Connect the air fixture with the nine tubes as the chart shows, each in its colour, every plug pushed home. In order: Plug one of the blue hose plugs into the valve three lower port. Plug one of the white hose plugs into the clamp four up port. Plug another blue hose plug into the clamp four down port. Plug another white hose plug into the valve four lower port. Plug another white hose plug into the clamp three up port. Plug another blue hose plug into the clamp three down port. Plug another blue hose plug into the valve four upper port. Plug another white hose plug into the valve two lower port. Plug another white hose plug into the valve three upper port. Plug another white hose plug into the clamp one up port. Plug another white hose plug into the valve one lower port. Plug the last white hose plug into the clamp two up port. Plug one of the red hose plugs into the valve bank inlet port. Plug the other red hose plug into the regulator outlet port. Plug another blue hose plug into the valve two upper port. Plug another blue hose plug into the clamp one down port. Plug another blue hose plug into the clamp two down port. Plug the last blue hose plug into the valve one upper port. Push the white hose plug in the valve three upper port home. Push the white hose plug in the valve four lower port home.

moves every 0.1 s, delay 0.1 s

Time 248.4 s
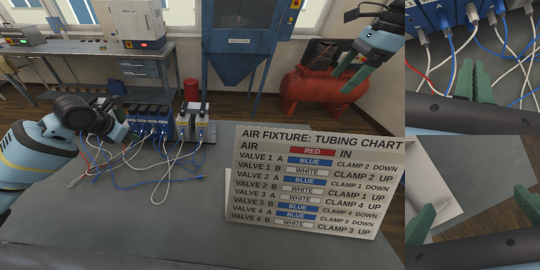C544 R602546354484598506538500592110e610519278 L442599345531586541580501439003e379585269 E505544

L559503476500519500500
L559504476500519500500
L558504475499519500500
L558504475499519500500
L557505476500519500500
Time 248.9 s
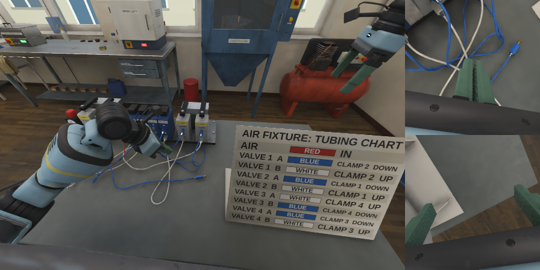C544 R602546354484598506538500592110e610519278 L471601333542586528556500417003e393590279 E505544

L554511477500518500500
L549518478500518500500
L536527484500515500500
L523533490500511500500
L511528495500506500500
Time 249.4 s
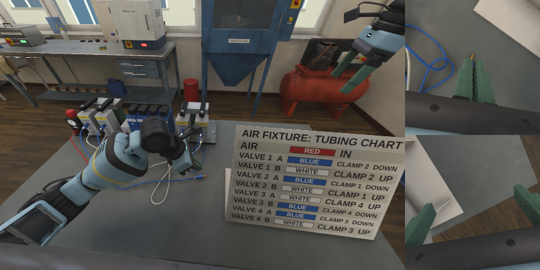C544 R602547354484598506538500592110e610519278 L499611321549587512524500403003e409596285 E505544

L503516498
L500507500
hold
hold
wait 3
L499499500
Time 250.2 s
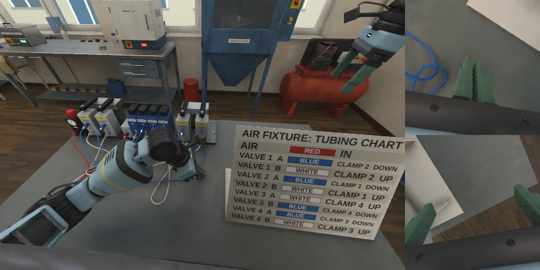C544 R602546354484598506538500592110e610519278 L501618320549587510520500402003e411599283 E505544

hold
hold
hold
L498504501499501500500
L495507502499501500528
L494508503
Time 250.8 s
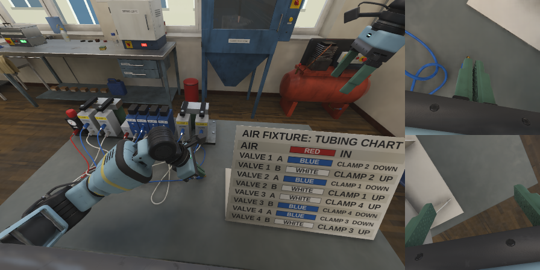C544 R602546354484598506538500592110e610519278 L501618320549587510520500402003e410599283 E505544

L494507503
L497505502500501499500
L499504501
L500506500500500500500
L500510499
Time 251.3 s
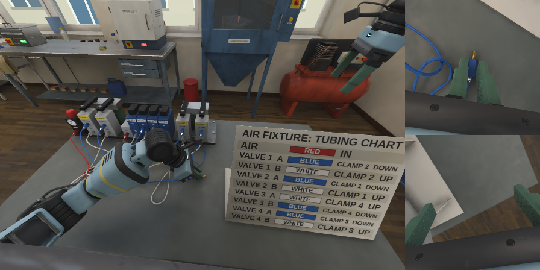C544 R602546354484598506538500592110e610519278 L498621321550586509518499402020e408600281 E505544

L500510499
L500508500
L500505501
hold
hold
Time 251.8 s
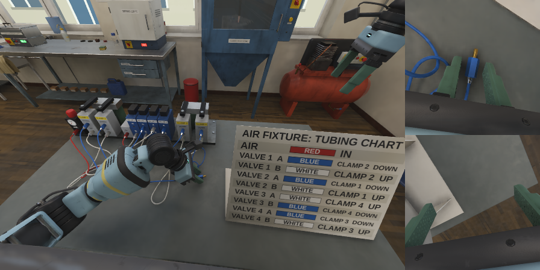C544 R602546354484598506538500592110e610519278 L499626321550586509519499402031e408601279 E505544

L500501500500500500469
hold
hold
hold
hold
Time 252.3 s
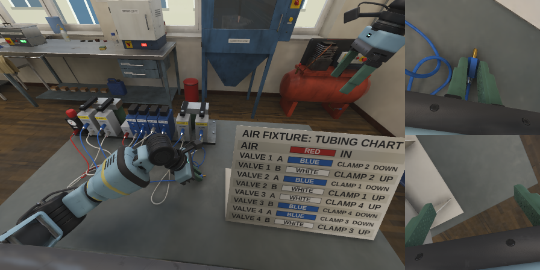C544 R602546354484598506538500592110e610519278 L498626321550586509519500402015e408601279 E505544

hold
hold
L500493500
L498484501500498500500
L490470506500492500500
L480460511500485500500
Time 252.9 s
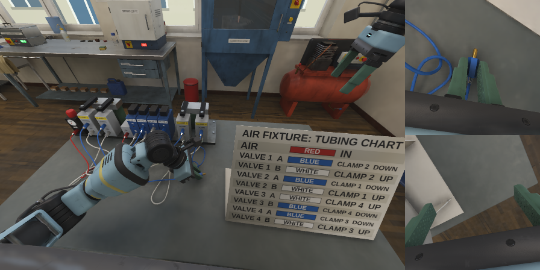C544 R602546354484598506538500592110e610519278 L498621321549586510522499402015e408600280 E505544

L471458516499480500500
L465461519499477500500
L460470521500476500500
L456480522500476501500
L451490524500476501500
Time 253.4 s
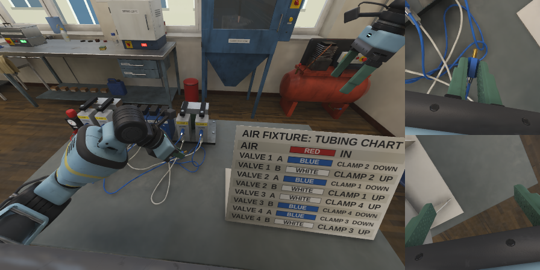C544 R602546354484598506538500592110e610519278 L479601331541586529559499419015e400592283 E505544

L447496526500476500500
L446500526500476500500
L445500526500476500500
L445501526500476500500
L445501525500476501500
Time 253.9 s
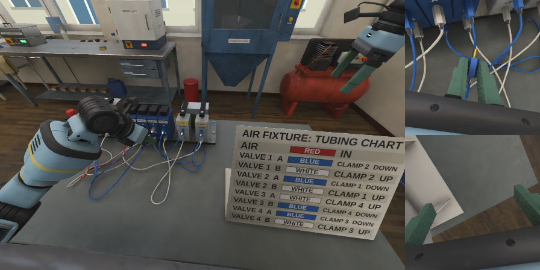C544 R602546354484598506538500592110e610519278 L450599345524587544589499454015e388588276 E505544

L446504524500476501500
L451508523500478500500
L468512521500484500500
L487514518500491501500
L498510514
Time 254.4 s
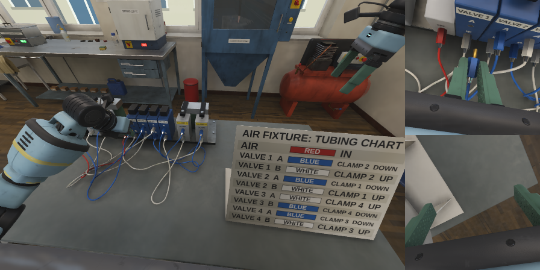C544 R602546354484598506538500592110e610519278 L426604358506587549599499489015e383586273 E505544

L501505509
L501501504
hold
L500500500
hold
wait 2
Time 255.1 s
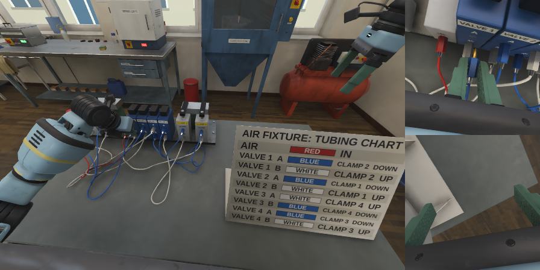C544 R602546354484598506538500592110e610519278 L426606361505587549600500491015e385587275 E505544

L499500501
L498499503501500499500
L497498504502500499500
L497499504
L498499505501500500500
L499499506
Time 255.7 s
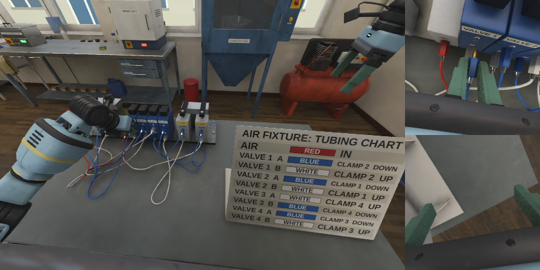C544 R602546354484598506538500592110e610519278 L425605363505586551600499491015e385587274 E505544

L500500505501500500500
L500500505
L500500505
L500499506
L501500506
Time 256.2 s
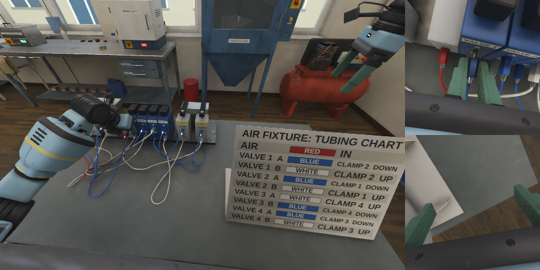C544 R602546354484598506538500592110e610519278 L425605366505585552600499491015e386587276 E505544

L501501507
L501501509
L501501508
L501501510
L501501512
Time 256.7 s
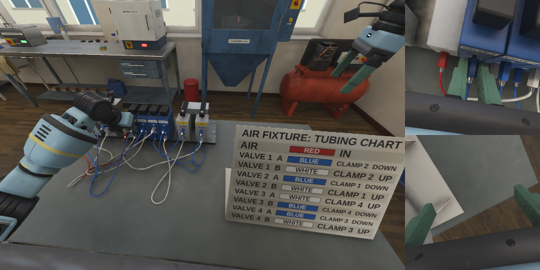C544 R602546354484598506538500592110e610519278 L425605368505586551600499491015e388586278 E505544

L501501512
L501501512
L502501514502500500500
L500501502501500500500
hold
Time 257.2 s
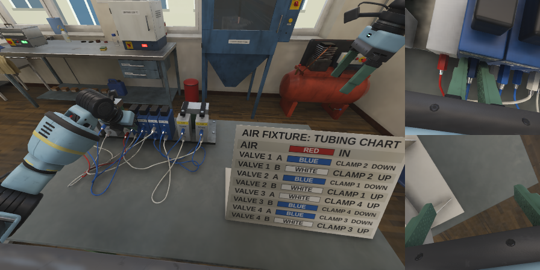C544 R602546354484598507538500592110e610519279 L425605370505587549600500490015e389586281 E505544

L501501503
hold
hold
hold
L501501501502500499500
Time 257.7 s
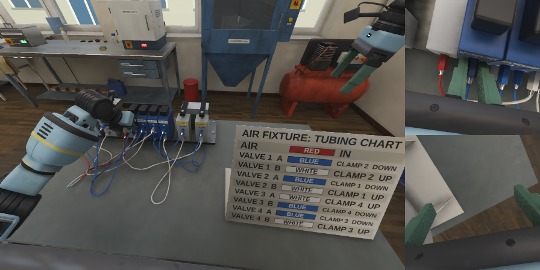C544 R602546354484598506538500592110e610519278 L425605369505587550600500491015e388586279 E505544

L500501499
hold
hold
hold
L501501499500500500512
hold
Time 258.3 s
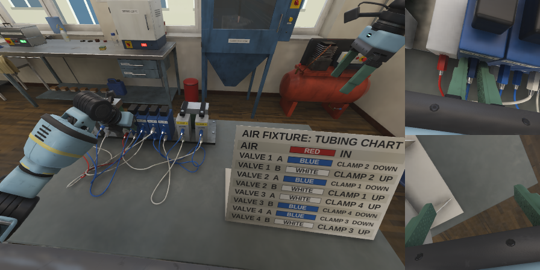C544 R602546354484598506538500592110e610519278 L425605368506585552600499491015e387587278 E505544

hold
L500499500
hold
hold
L499496498
L499490494
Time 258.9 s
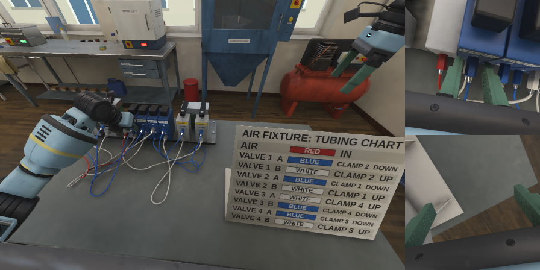C544 R602546354484598506538500592110e610519278 L425605368506586552600499491027e388587277 E505544

L496482487500500500504
L490475478
L479475469
L468480462499499501500
L461484458499498501500
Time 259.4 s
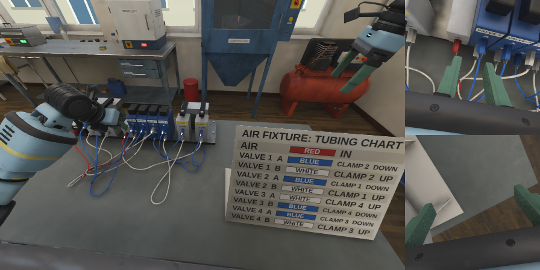C544 R602546354484598506538500592110e610519278 L418594357505585552600499491031e380583273 E505544

L458486457499498500500
L461487461499498500500
L469489468
L474491473499499500500
L478492477e490491473
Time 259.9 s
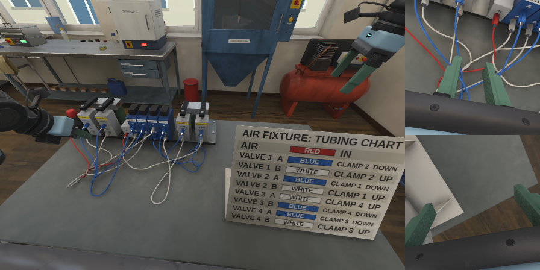C544 R602546354484598506538500592110e610519278 L400587338503586551600500494031e362571250 E505544

L482494481499499500500
L487497487
hold
L499500499
hold
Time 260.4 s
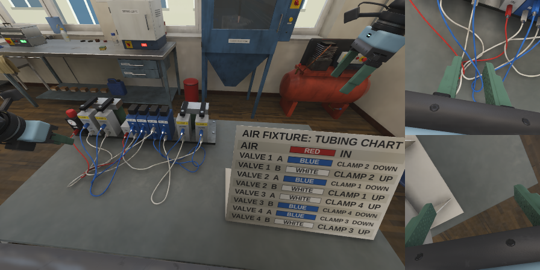C544 R602546354484598506538500592110e610519278 L392584329503586550600500495031e359571240 E505544

hold
L509501506500500500495
L519502511
L526504514e503493522
L530504516500501500500e512511531
L531504517e518520535
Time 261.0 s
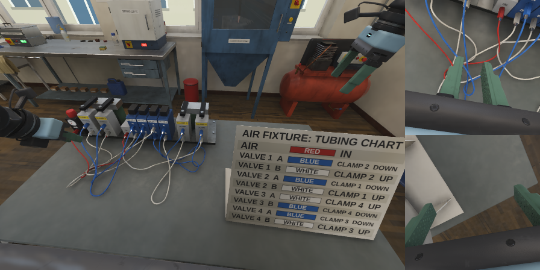C544 R602546354484598506538500592110e610519278 L399585333502586550600500495026e359567245 E505544

L537505521500501500500e525523540
L547507526e535525548
L554506529500501500500
L555507529
L554507529500501500500
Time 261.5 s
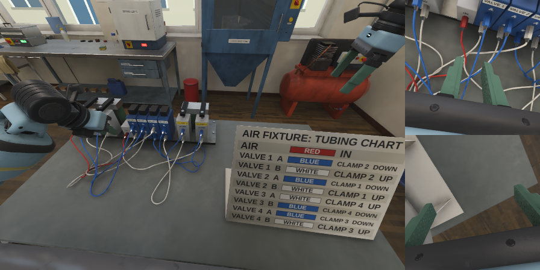C544 R602547354484599506538500592110e610519278 L422588346503587550600500493026e376579269 E505544

L553507529500502500500
L543511526
L527517522
L512517516
L503514509
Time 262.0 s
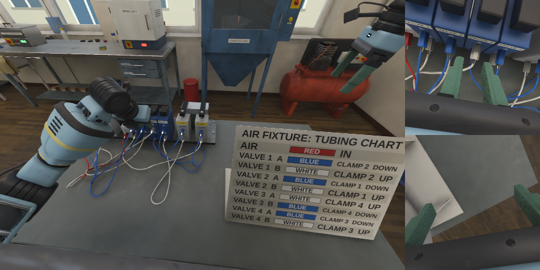C544 R602547354484598506538500592110e610519278 L446594360504587549600501492026e396584286 E505544

L500509504
hold
hold
L500501500
L500504500
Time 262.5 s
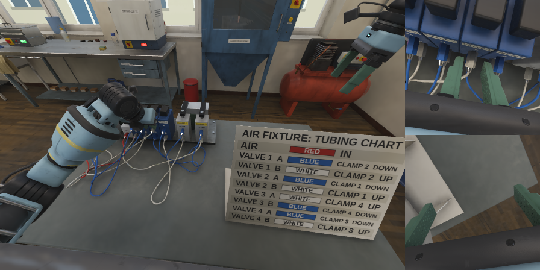C544 R602547354484598506538500592110e610519278 L447598363504587550600500492026e398585286 E505544

L500508500
L500510501
L500510502
L500509503
L500508504
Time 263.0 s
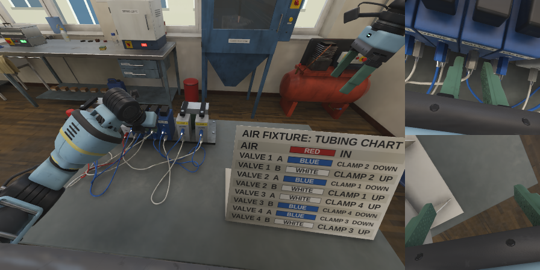C544 R602547354484598506538500592110e610519278 L447603364504587550600500491026e398587285 E505544

L500507504
L500505503
hold
hold
L500500500500500499474
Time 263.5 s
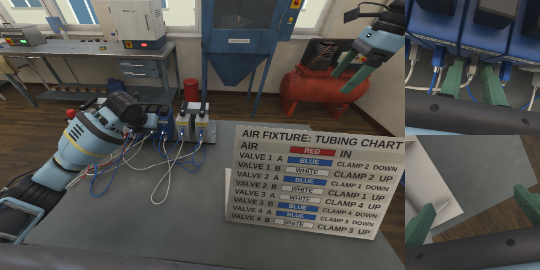C544 R602547354484598506538500592110e610519278 L447605365504587550600500492026e398588285 E505544

hold
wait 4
L500500501
L500500503
L500500505
L500500508
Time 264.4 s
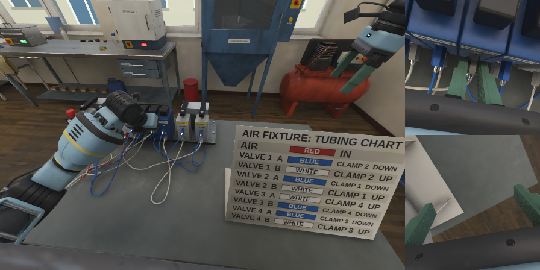C544 R602546354484598506538500592110e610519278 L448605365505587549600499491015e398588285 E505544

L501501509
L501501510
L501501513502500500500
L500501502501500500500
hold
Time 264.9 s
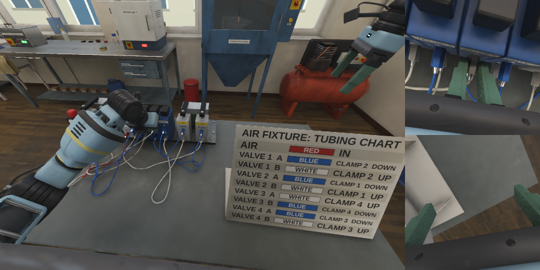C544 R602546354484598507538500592110e610519279 L448605367505588548600500491015e400587287 E505544

hold
hold
hold
hold
L500501501502500500500
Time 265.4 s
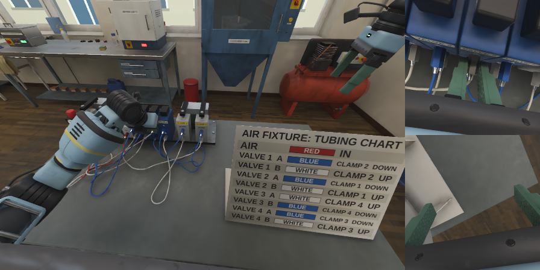C544 R602546354484598506538500592110e610519278 L448605366505587549600500491015e399588286 E505544

L500501500
hold
hold
L500500500
hold
hold
L500500500500500500512
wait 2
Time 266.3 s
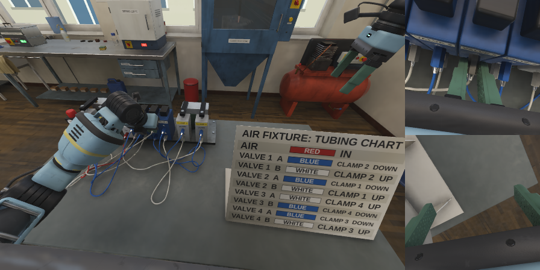C544 R602547354484598506538500592110e610519278 L448605365505586550600500491015e398588285 E505544

hold
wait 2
L500498498
L499493495
L499486492
L500480488501500500500
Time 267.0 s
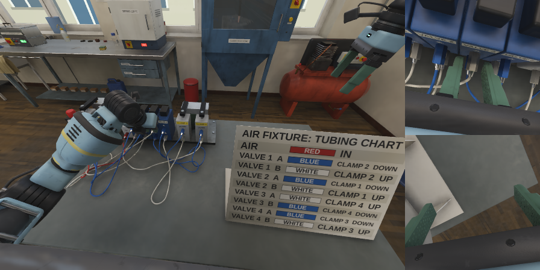C544 R602547354484598506538500592110e610519278 L447603364505586550600500491027e398588285 E505544

L503482483503500500500
L509490479507500499500
L514498477511500499500
L516503477513500499500
L516505479512500499500
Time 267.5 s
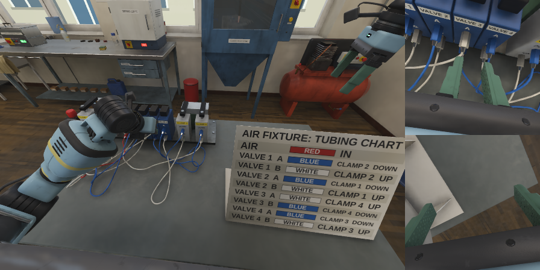C544 R602547354484598506538500592110e610519278 L452597353506579561600500491027e395589281 E505544

L515507484511500499500
L511509493508500499500
L506512504
L503514512501500500500
L502515515
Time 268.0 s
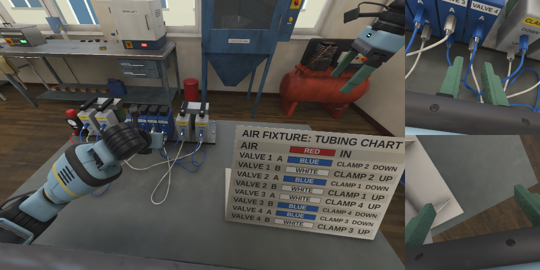C544 R602546354484598506538500592110e610519278 L458602350507570572600500491027e394596275 E505544

L501512512
L500508508
L500505505
hold
hold
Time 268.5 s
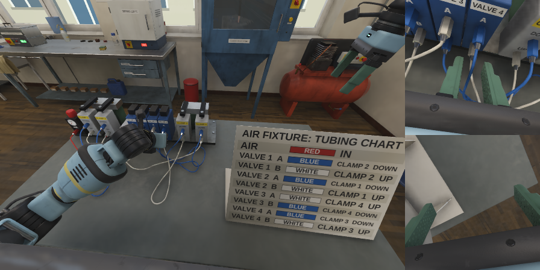C544 R602546354484598506538500592110e610519278 L458607354507569572600500491027e396597275 E505544

hold
L500503503
L501507507
L502509510
L502509511
L502509510e503499503
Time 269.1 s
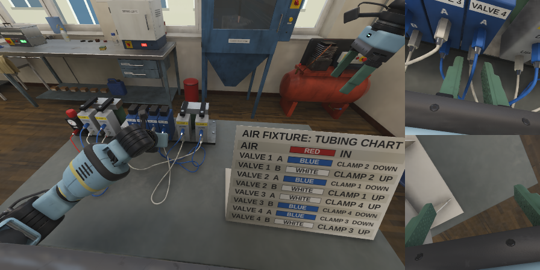C544 R602547354484598506538500592110e610519278 L459610357507570572600500491027e397598275 E505544

L501509509
L500508509
L501508508
L501506506
L501504504
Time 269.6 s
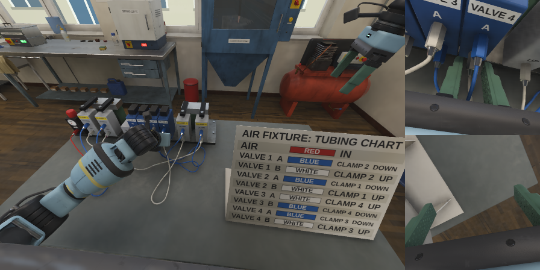C544 R602547354484598506538500592110e610519278 L459615363507569572600500491027e399598276 E505544

L500502502
L500501501
hold
L500500500500500500473
hold
hold
